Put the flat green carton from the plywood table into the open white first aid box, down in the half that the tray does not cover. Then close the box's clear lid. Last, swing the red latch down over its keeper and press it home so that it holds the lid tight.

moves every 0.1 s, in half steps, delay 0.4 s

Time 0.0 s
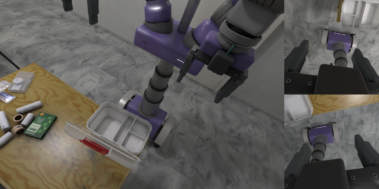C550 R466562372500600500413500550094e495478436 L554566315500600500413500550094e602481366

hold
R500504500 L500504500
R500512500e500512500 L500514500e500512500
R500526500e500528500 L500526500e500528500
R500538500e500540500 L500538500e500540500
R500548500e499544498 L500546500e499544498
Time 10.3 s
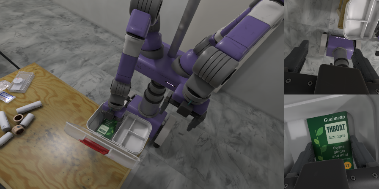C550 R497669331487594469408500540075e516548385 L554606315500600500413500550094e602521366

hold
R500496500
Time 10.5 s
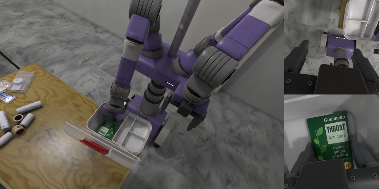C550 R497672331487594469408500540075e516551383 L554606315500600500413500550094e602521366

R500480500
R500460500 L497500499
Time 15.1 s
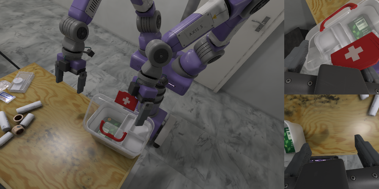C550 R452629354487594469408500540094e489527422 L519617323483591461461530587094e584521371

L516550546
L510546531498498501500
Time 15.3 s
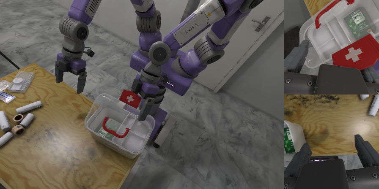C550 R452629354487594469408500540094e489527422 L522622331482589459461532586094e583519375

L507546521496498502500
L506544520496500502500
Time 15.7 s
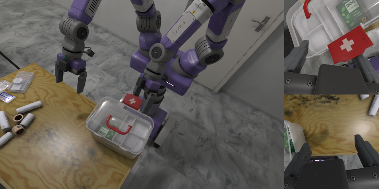C550 R452629354487594469408500540094e489526422 L526633343481588456460534585094e575518384

L488516533
L468502542
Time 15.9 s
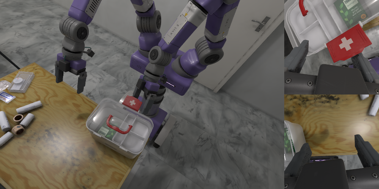C550 R452629354487594469408500540094e489526422 L527638346480587454460535585094e571520385

L453492548
L450492550e472502545
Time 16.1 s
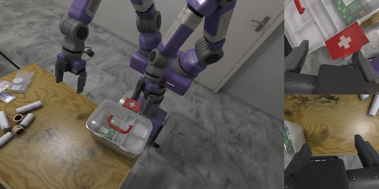C550 R452629354487594469408500540094e489526422 L528641347480587454460535585094e569521384

L460494540
L471496527
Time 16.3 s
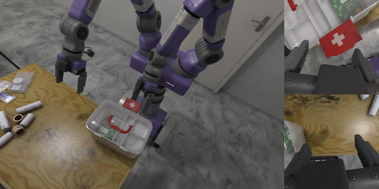C550 R452629353487594469408500540094e489526422 L526642351480587455460535585094e567522384

L486498512
hold
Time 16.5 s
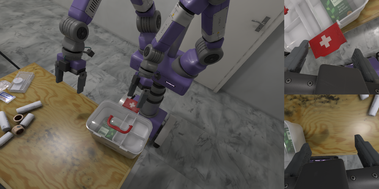C550 R452629354487594469408500540094e489526422 L521641356480587454460535585094e565522388

hold
L500516504500498500500
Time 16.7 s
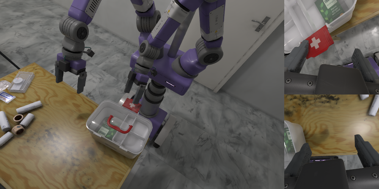C550 R452629354487594469408500540094e489526422 L517640360480587454460535584094e562523392

L502532508
L502544508500498500500
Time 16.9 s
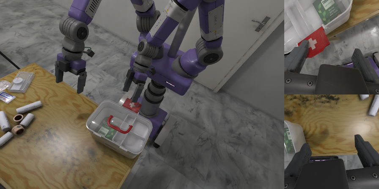C550 R452629354487594469408500540094e489526422 L516640361480587454460535585094e561523393

L501548506
L501548502
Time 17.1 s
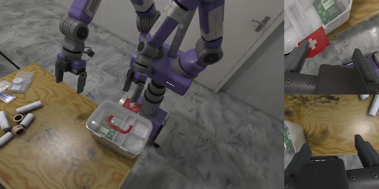C550 R452629354487594469408500540094e489526422 L516641361480587454460535584094e561523393

L498542496
L497532490
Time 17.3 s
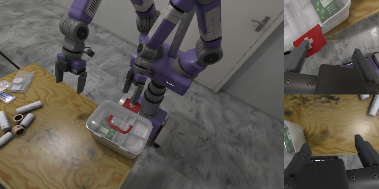C550 R452629354487594469408500540094e489526422 L516645362481587454459535584094e558525393

L496522488
L496514488
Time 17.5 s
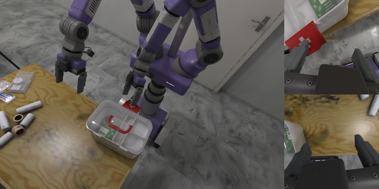C550 R452629354487594469408500540094e489526422 L516650363481587454459535584094e554528393

L494508489
L496504493
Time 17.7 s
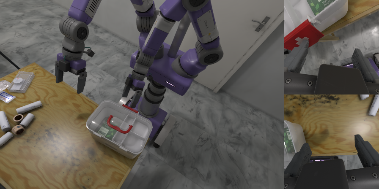C550 R452629354487594469408500540094e489526422 L515655362481587454459535584094e550533391

L499502498
L506494511506500499500e507490512
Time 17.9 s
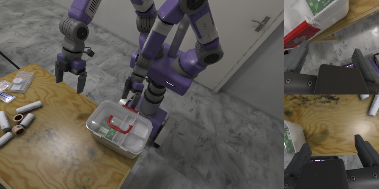C550 R452629354487594469408500540094e489526422 L515656361481587454459535584094e549534390

L512484523513500495500e518476517
L512468526518500491500e536466503
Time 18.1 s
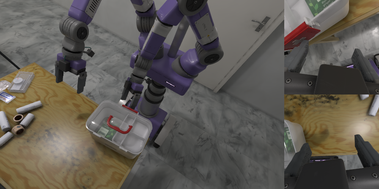C550 R452629354487594469408500540094e489526422 L515657360481587454459535584094e548535389

L508458519524500489500e556464470
L502448512530500488500e576470425
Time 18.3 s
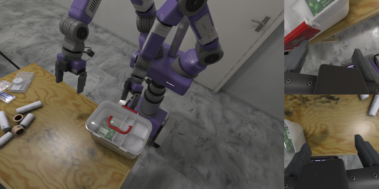C550 R452629353487594469408500540094e489526422 L515657361481588455459534584094e549534390

L503442510532500487500e585482404
L505440509532500487500
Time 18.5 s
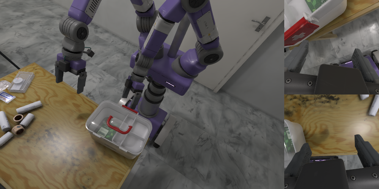C550 R452629354487594469408500540094e489526422 L516655363483590459459531586094e550532391

L505444509531500486500
L501454506526500488500
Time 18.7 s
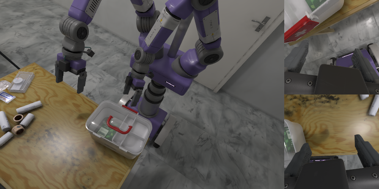C550 R452629354487594469408501540094e489527422 L517650365487594468460525588094e556529388

L502468504517500493500
L501484502510500497500
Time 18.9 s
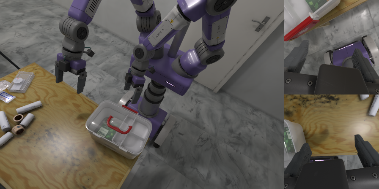C550 R452629353487594469408500540094e489526422 L517642366492598482461514591094e569526375

L501494502504500498500
hold
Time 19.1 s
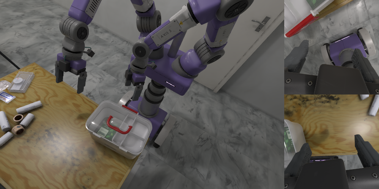C550 R452629354487594469408500540094e489526422 L517637367496600491462507592094e574526370

hold
hold
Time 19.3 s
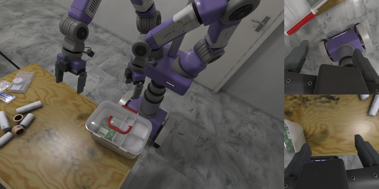C550 R452629354487594469408500540094e489526422 L518634367497600495462504592094e575526368

hold
hold
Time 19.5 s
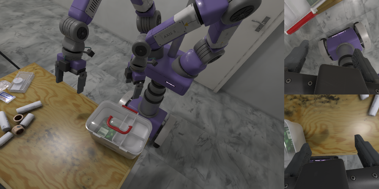C550 R452629354487594469408500540094e489526422 L518634367498600495462504592094e575526368

hold
hold
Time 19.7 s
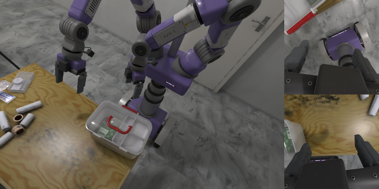C550 R452629354487594469408500540094e489526422 L518634367498600495462504592094e575526368

hold
hold
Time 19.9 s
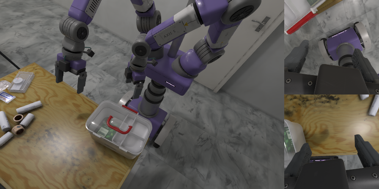C550 R452629354487594469408500540094e489526422 L518634367498600495462504592094e575526368

hold
hold
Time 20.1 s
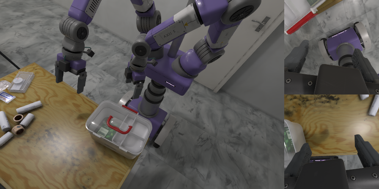C550 R452629354487594469408500540094e489526422 L518634367498600495462504592094e575526368

hold
hold
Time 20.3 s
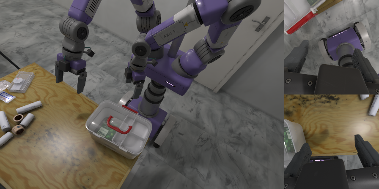C550 R452629354487594469408500540094e489526422 L518634367498600495462504592094e575526368

done
